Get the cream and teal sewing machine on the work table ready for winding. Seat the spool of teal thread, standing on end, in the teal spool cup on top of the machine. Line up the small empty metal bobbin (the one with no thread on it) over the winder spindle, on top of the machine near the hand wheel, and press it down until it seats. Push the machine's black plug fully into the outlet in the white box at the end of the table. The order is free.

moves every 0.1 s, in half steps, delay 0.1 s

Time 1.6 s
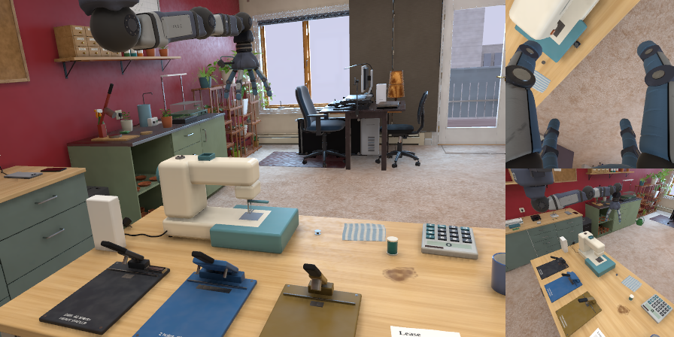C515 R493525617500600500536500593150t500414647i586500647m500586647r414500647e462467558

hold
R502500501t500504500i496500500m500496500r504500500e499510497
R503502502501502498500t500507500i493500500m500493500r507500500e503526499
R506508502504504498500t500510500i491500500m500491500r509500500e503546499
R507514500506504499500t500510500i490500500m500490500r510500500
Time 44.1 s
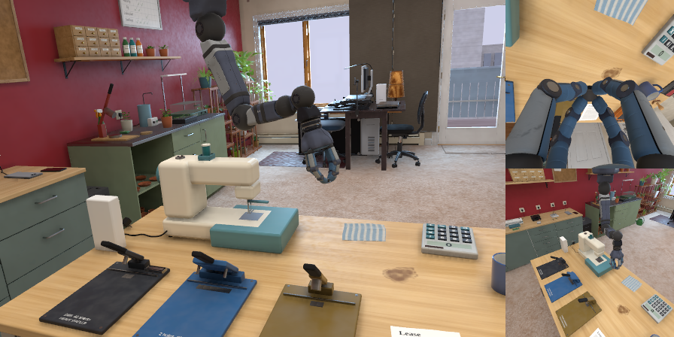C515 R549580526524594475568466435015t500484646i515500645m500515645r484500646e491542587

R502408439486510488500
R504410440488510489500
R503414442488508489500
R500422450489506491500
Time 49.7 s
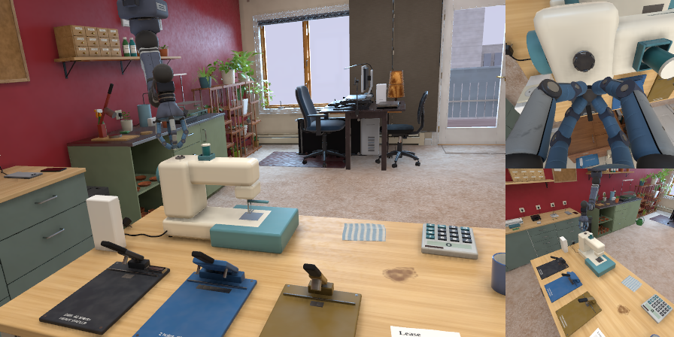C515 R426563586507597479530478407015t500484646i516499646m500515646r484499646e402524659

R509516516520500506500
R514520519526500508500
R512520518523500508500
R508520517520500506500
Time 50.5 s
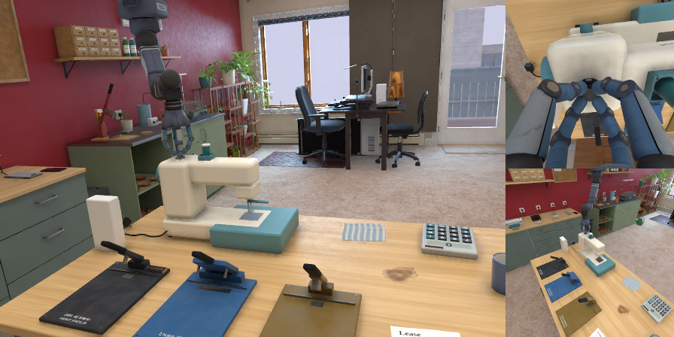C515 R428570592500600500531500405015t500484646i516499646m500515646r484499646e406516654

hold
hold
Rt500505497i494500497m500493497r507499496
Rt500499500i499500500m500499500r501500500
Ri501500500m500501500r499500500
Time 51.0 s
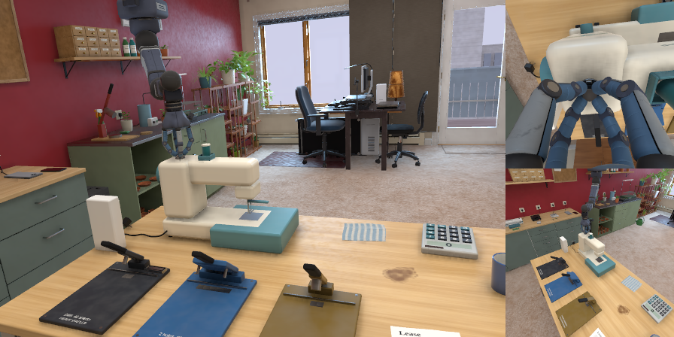C515 R428570592500600500531500405016t500483646i516499646m500515646r484499646e406516654

R500500500
Rt500499500i501500500m500501500r499500500
Ri501500500
Rt500498500i502500500m500502500r498500500
hold
Rm500502500
Rt500499500i502500500m500502500r498500500
Rt500499500m500502500
Rr498501500
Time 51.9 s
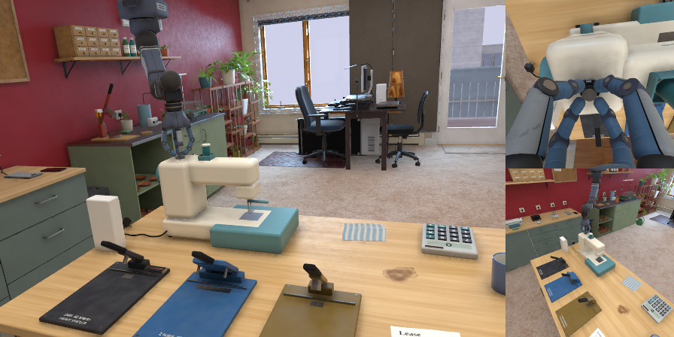C515 R428570592500600500531500405025t500479646i520499646m500520646r480499646e406516654

R500496500498500499500m500502500
R499488502497500498500
R497484508491500496500
R494484516482500495500
R493494524478500493500
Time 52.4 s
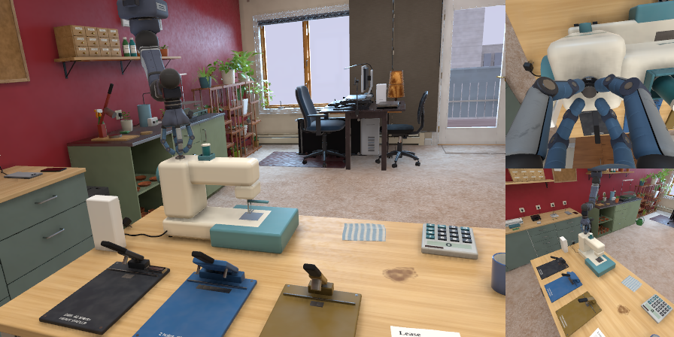C515 R428567593502600493531492405026t500479646i521499646m500522646r479500646e404522658

R492504526478500493500
R493512522483500493500
R496520514
R497524508
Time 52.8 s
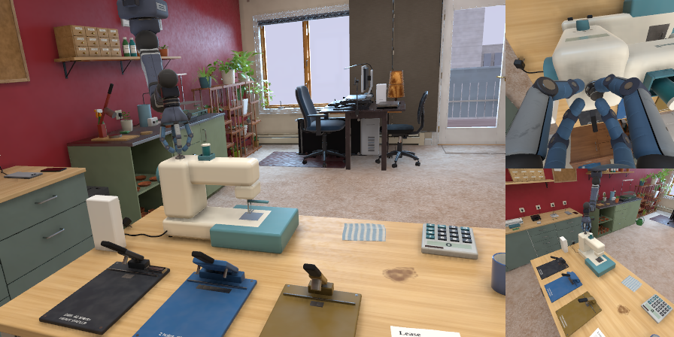C515 R426569597507598481530480407027t500479646i521499646m500522646r479500646e401532668

R498526506i501501501m500500501
R496530509
R495532511m499500502
R496534514m499501503
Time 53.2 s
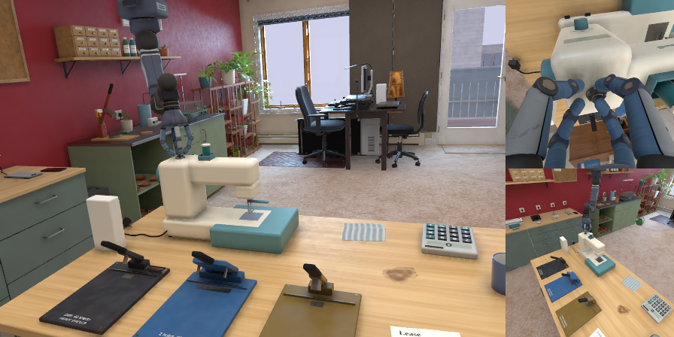C515 R427570597508597478530477407026t500479646i522500647m500521644r479500646e400533670

Rm499501504
R494532516m499502505
R493532514508500503500
Rm500502505
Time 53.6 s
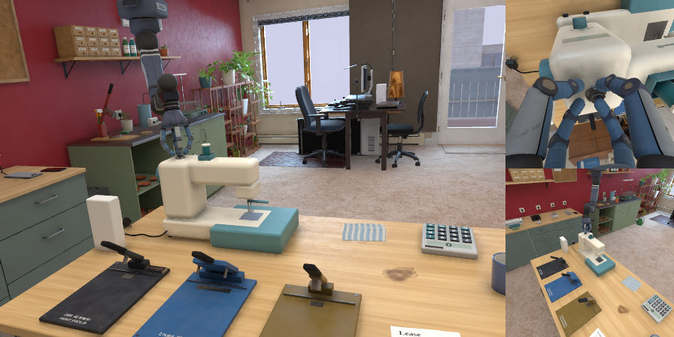C515 R427571597508597477530475408025t500479646i522500647m500520644r479500646e400534670

Rm499503506
R495522511t500495501i504500500m499508506r496500501
R498502506t500492501i507500500m499514506r492500501
R500490500t500489500i510500499m499519504r489500500
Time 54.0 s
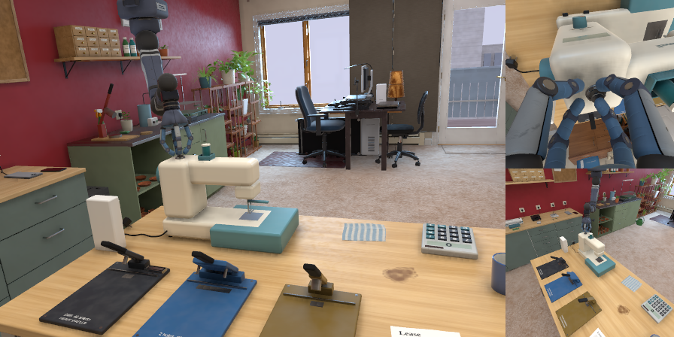C515 R426570597508597477530476408029t500476647i524500647m501521646r477500646e400533670

R501484496t500489500i511500500m499523503r489500500
R498480499m500512499r492500500
R494482506500502500500t500496500m500501497
R483484511495508497500m500495497
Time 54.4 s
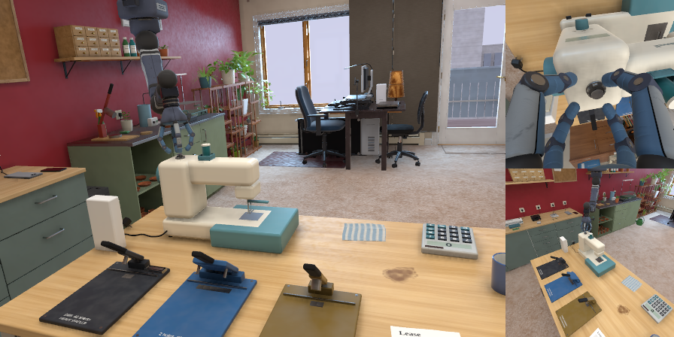C515 R426567597507598480530479407061t500464647i534500647m500541649r465500647e401532668

R470486521490514493500
R456488533484520492500
R445490543479524488500
R438500550482526488500
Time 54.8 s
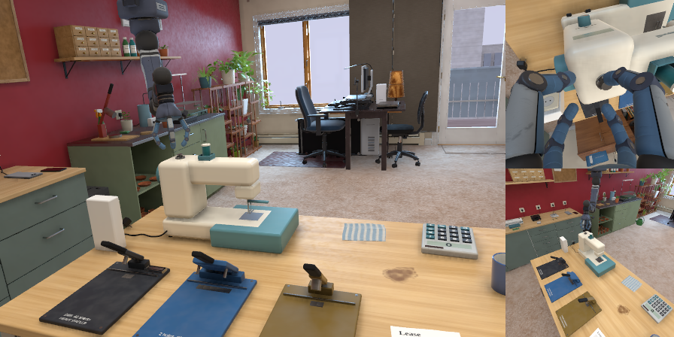C515 R419563602509595470518469407057t500464647i535500647m500537647r464500647e395540678

R436512553486530488500
R438532550496532492500
R443556546508530496500
R450572536517528497500
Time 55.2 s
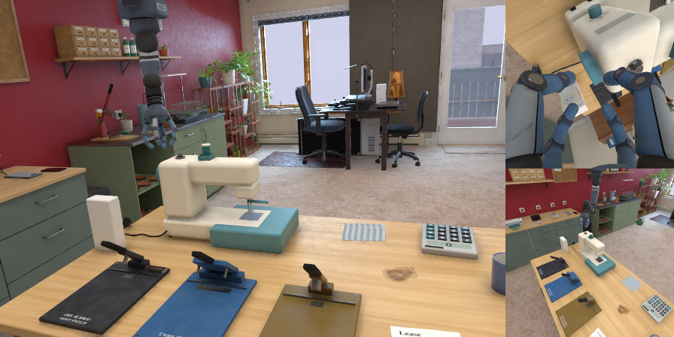C515 R404570614508592462492463408057t500464647i535500647m500537647r464500647e387547693

R456582531523528498500
R460584528527526499500
R462586528529526500500
R462586528528526502500
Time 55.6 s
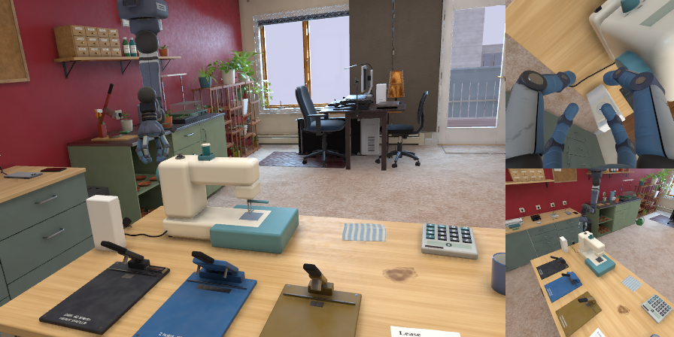C515 R395588621503598479472481406057t500464647i535500647m500537647r464500647e385548697

R461586527528524502500
R460586528528524502500
R461586527528524502500
R461586527528524502500
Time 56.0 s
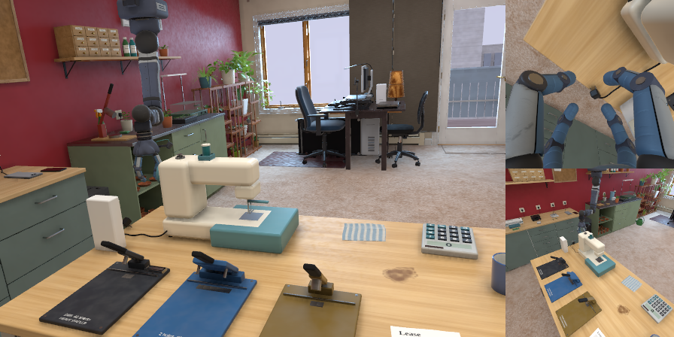C515 R387605627500600497457498410057t500464647i535500647m500537647r464500647e383548694

R461584527526524501500
R465574527523522501500
R473558523519516501500
R483538515512510501500
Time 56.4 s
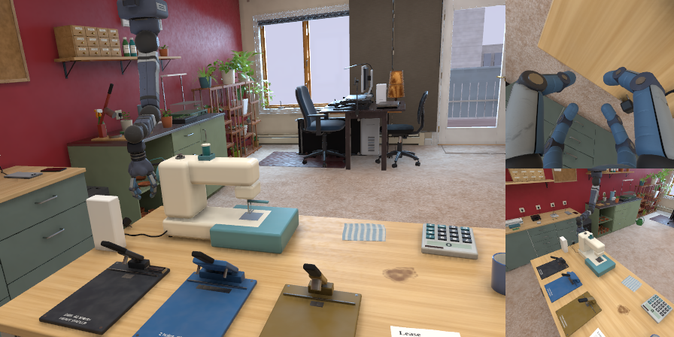C515 R379622633501599516443514419057t500464647i535500647m500537647r464500647e381545687

R493520507506506499500
R497508505
R500502500500500500500
R500500500500500500500
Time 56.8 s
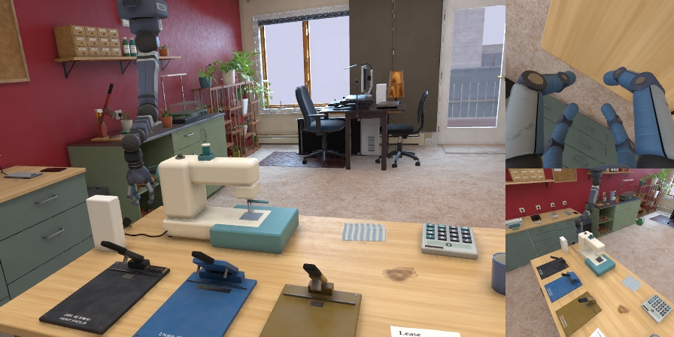C515 R377626635501598520440517422057t500464647i535500647m500537647r464500647e380545686

R501500498
hold
hold
Re489498495
R498504496501502496500e472490481
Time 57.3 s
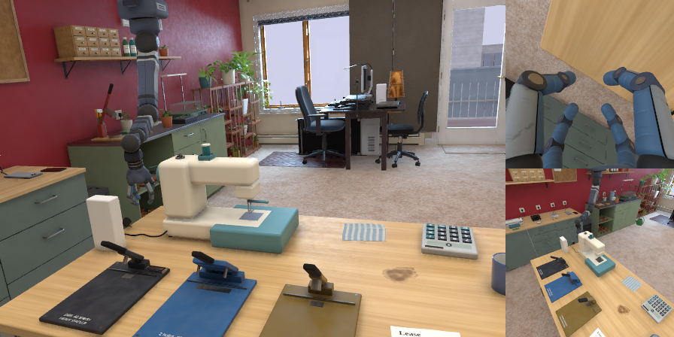C515 R377626635501598520440517422057t500464647i535500647m500537647r464500647e380544686

R494506498501504491500e460482466
R494506501503504485500
R498504506502504482500
R499500504501504484500
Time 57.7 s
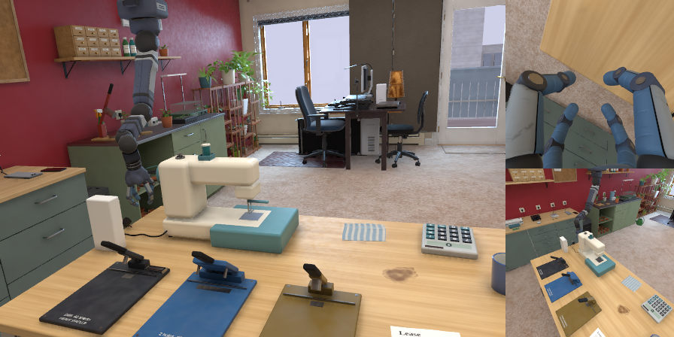C515 R377626635510597521440523424057t500464647i535500647m500537647r464500647e372541679

R501500503502504487500
hold
R500498500
R501500503
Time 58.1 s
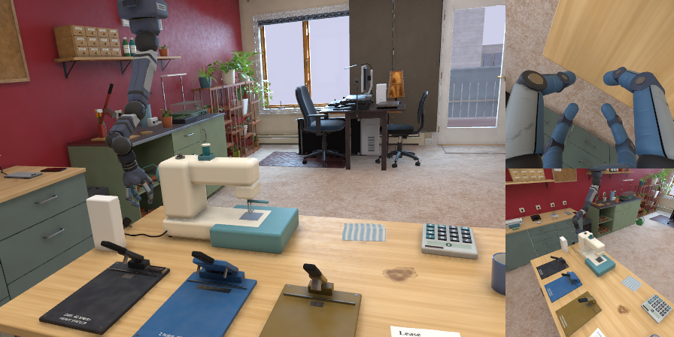C515 R377626635516596522440527425057t500464647i535500647m500537647r464500647e369539677

hold
hold
B501500500
B509498500
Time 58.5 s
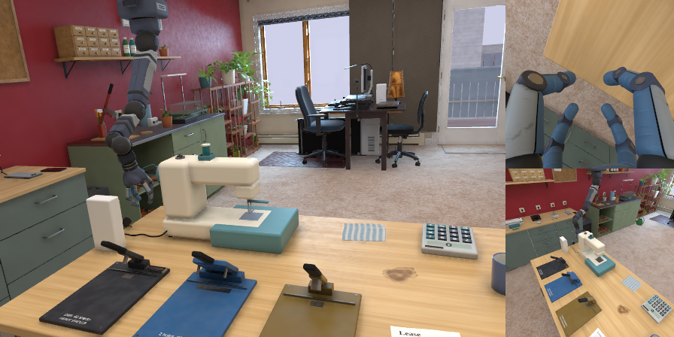C515 R377626635516596522440527425057t500464647i535500647m500537647r464500647e369539676

B523495500
B538492500
B548489500
B553488500
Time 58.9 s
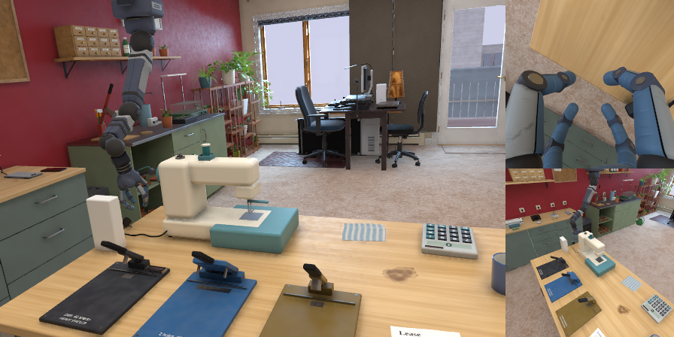C515 R372626622516596522440527425057t500464647i535500647m500537647r464500647e363539663

B553488499
B547490499
B534492500
B518496500
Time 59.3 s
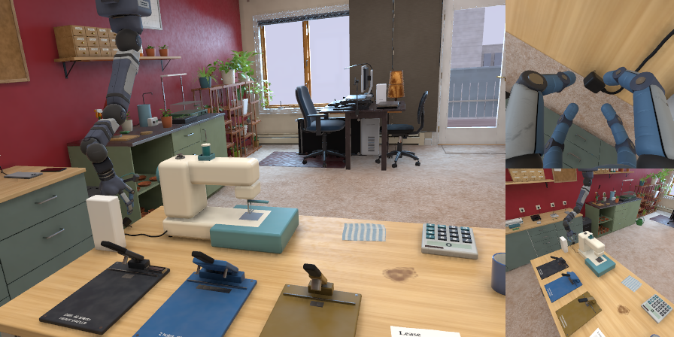C515 R363626602516596522440527425057t500464647i535500647m500537647r464500647e355539644

hold
hold
hold
hold
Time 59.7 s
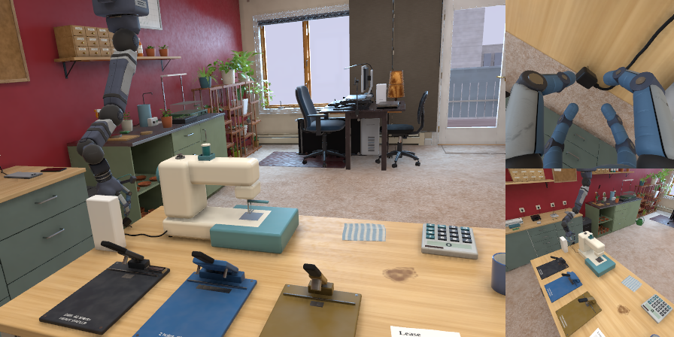C515 R363626602516596522440527425057t500464647i535500647m500537647r464500647e355539643

hold
hold
R499506502
R499514504501500498500
R502524508
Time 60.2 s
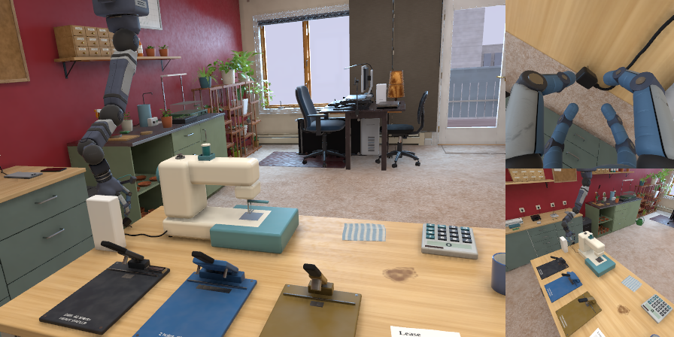C515 R363628602516596522440528425057t500464647i535500647m500537647r464500647e355539644

R503530509499500497500
R507532512
R506530509
R507522507
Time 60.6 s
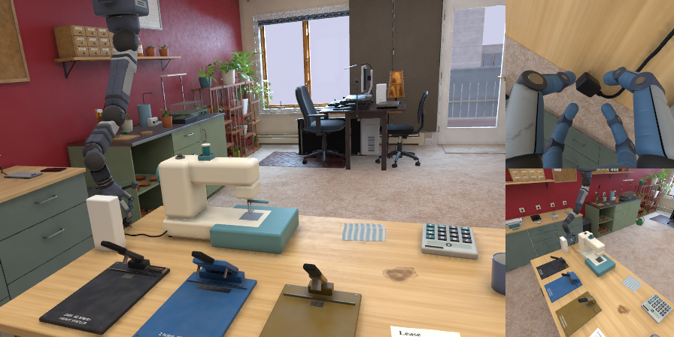C515 R364635605518596522440529425057t500464647i535500647m500537647r464500647e357540645

R504514505
R502508501
hold
R500500500
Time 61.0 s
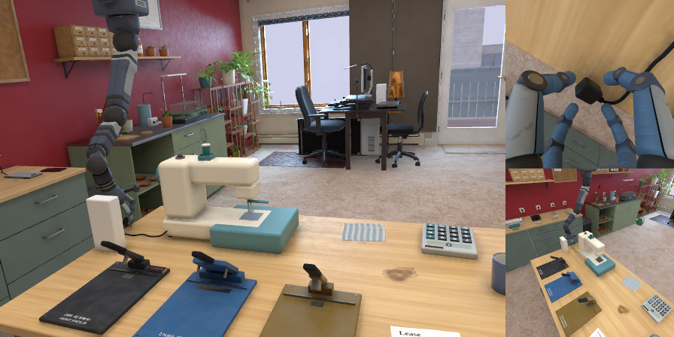C515 R364636605518596522440528425057t500464647i535500647m500537647r464500647e357540645

hold
Rt500503500i498500500m500498500r502500500
Rt500506500i494500500m500495500r506500500
Rt500509500i491500500m500492500r509500500
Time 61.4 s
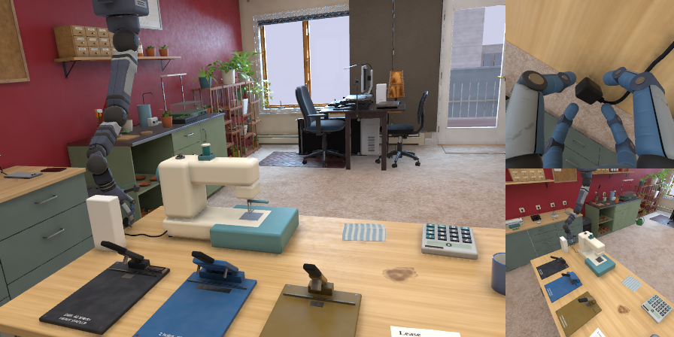C515 R364636605518596522440528425052t500467647i534500647m500535647r466500647e357541646

Rt500510500i489500500m500490500r511500500
Rt500511500i488500500m500488500r511500500
Rt500511500i488500500m500488500r512500500
Rt500507497i491500496m500489496r509500496
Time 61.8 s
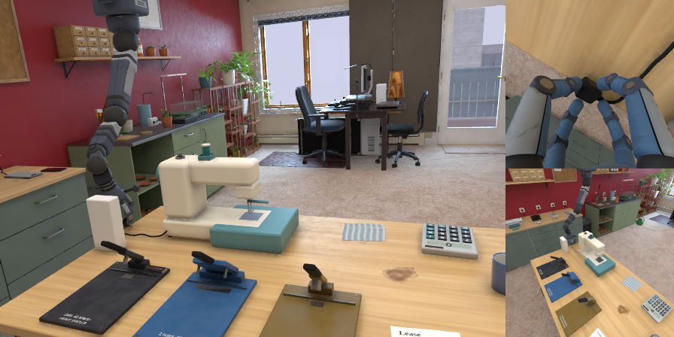C515 R364636605518596522440528425036t500476649i520500648m499528649r479500648e357541646

Rt500520488i475500483m501468481r525500484
Rt500532477i461500467m501453463r539500468
Rt500535475i459500465m501449458r541500465
Rt500533477m501449457
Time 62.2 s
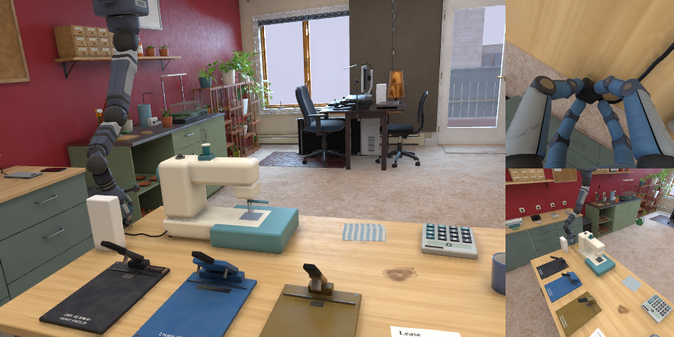C515 R364636605518596522440528425034t500479645i518501645m500529648r481501645e357541646

Ri460499467m501448456r540499467
Rm501448457
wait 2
R501492498497494501500
R503484499493490500500
R503476502487482501500
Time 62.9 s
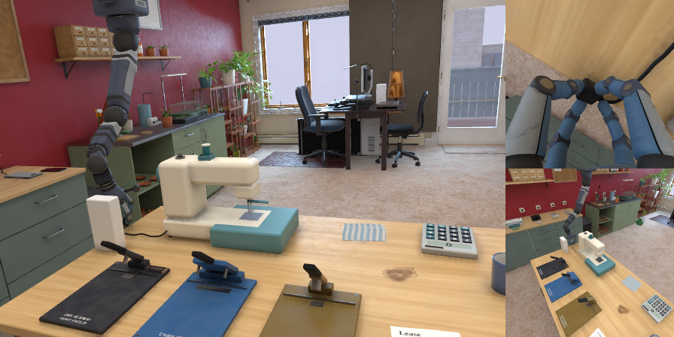C515 R364634605516597520443526422034t500479645i518502645m499529648r481502645e358542648

R502472504483474501500
R503476502480470501500t500531479i460499468r540499468
R504484501479470503500
R506490502479468506500
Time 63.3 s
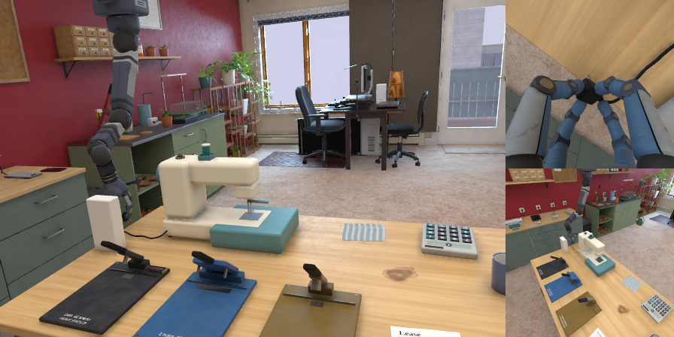C515 R365630605512599509460513409034t500479645i518502645m499529648r481502645e360547659

R507494500479468506500m501448455
R508496498479468506500
R507496497479466506500
R506496499480466508500
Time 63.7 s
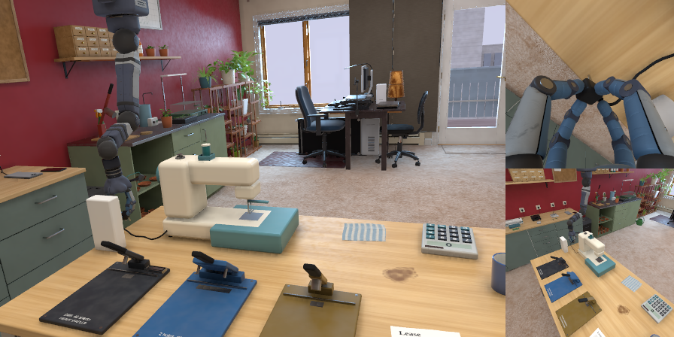C515 R366628605507600498479499402034t500479645i518502645m499529648r481501645e365550670

R507496497481466511500
R508496498482466512500t500531480i461499469m503448454r540500469
R507496497483466511500
R507498497482466512500
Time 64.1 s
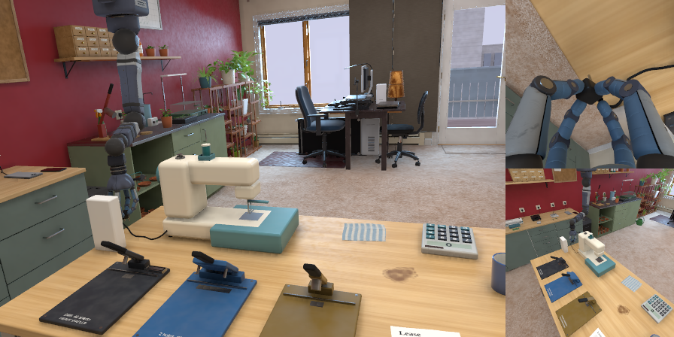C515 R366627604501599484507484402034t500479645i518502645m499529648r481501645e368551680

R507498497484466513500
R507498497486468514500
R505498496484468516500
R507498497486466517500m502448453r539501469
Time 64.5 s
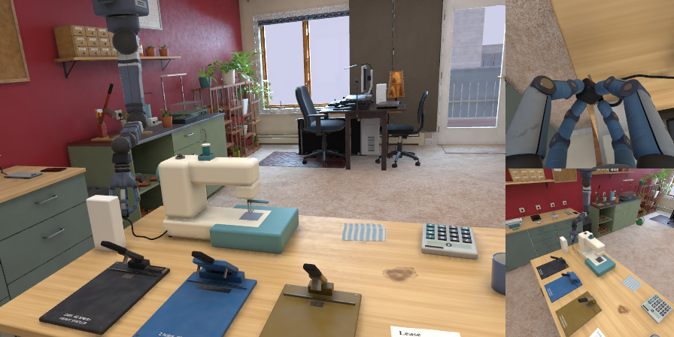C515 R367626603497596471532474409034t500479645i518502645m499529648r481502645e368551686

R506498499488468518500
R505496496488468518500
R505496496488468518500
R505496496488468521500
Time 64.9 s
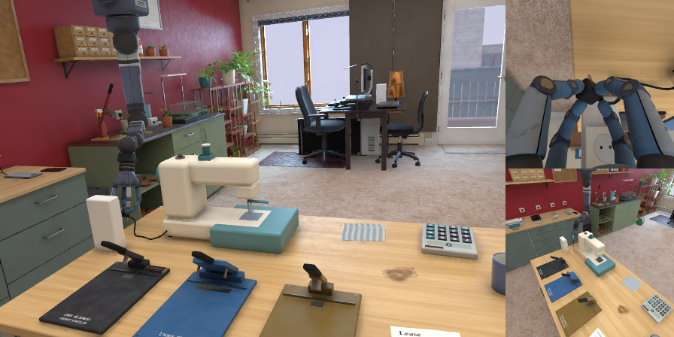C515 R368625602493592462554472421034t500479645i518502645m499529648r481502645e367551691

R505498496490470522500i461499470m502448452r539501470
R505496496490470522500
R505496496490470522500
R504496498490472522500
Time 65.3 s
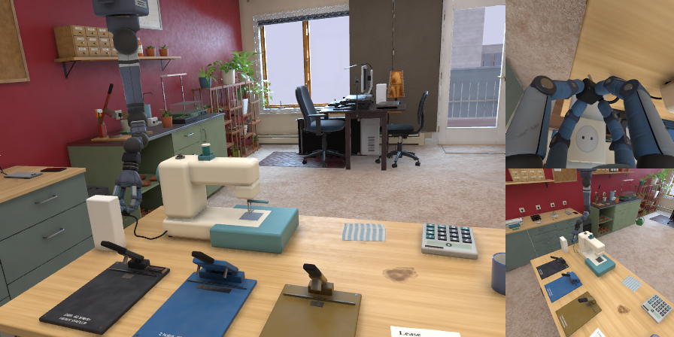C515 R369624601488587452574476438034t500479645i518502645m500529648r481502645e365551693

R503496495491474521500
R503498495496484514500
R501500498498494506500t500530481i462500471m502448451r538501471
hold
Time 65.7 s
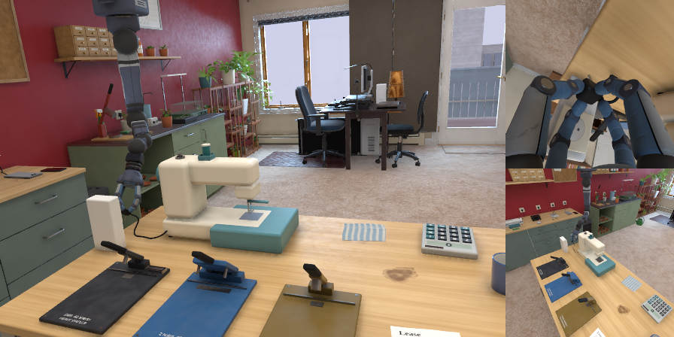C515 R370623600485583446586483451034t500479645i518502645m500529648r481502645e364551694

hold
hold
R502500497498488511500m502448450
R503498495496476521500
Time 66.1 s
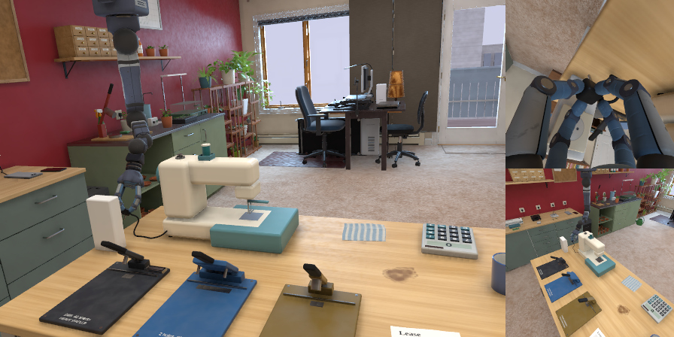C515 R370623600484582445588485454034t500479645i518502645m500529648r481502645e364551694

R505496496495472526500
R503496495494474527500
R504496493494474527500
R504496493494474527500
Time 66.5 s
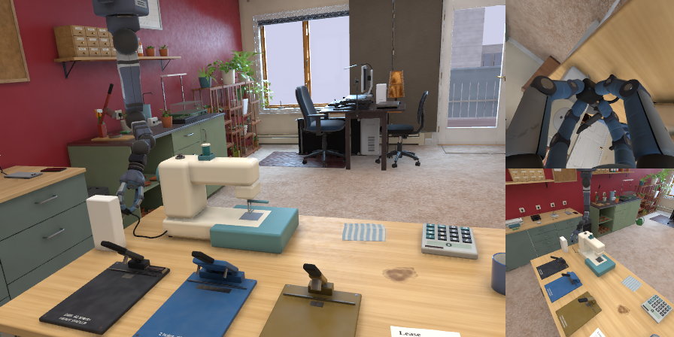C515 R370622598481576438596502473034t500479645i518502645m500529648r481502645e363551694

R503496495496474528500
R503496495494476530500
R503496492494476530500
R503496492496476531500
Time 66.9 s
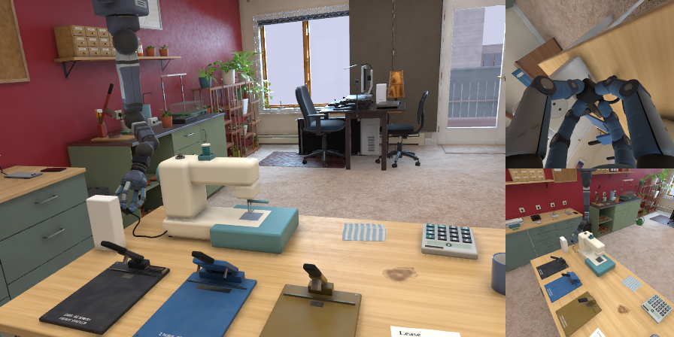C515 R371621597478569431597520489034t500479645i518502645m500529648r481502645e362551693

R503496492496478531500
R504496491499478531500t500529482i462501472r538501472
R504496491499478531500
R503496492498480532500
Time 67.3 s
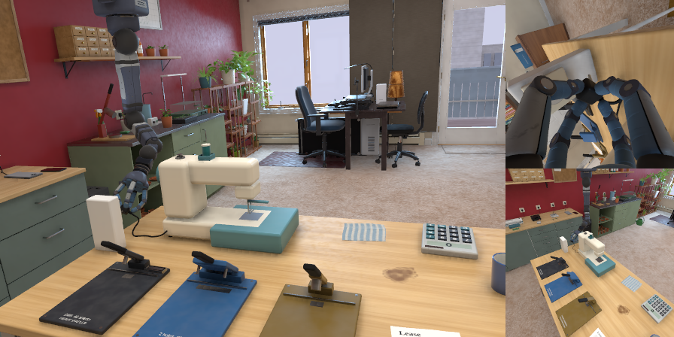C515 R372619595475562425590544506034t500479645i518502645m500529648r481502645e363551691

R503496492498480532500
R502496489499480533500
R502496489499482533500
R504496491499482533500
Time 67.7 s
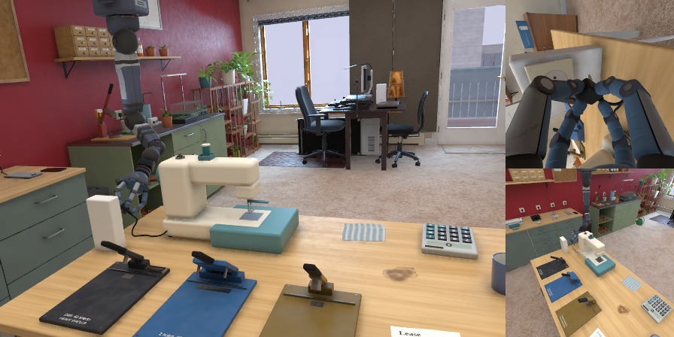C515 R372618593472554421575564518034t500479645i518502645m500529648r481502645e365551688

R501496491501482534500
R499496490500482536500
R502496489500482536500
R502496489501484534500
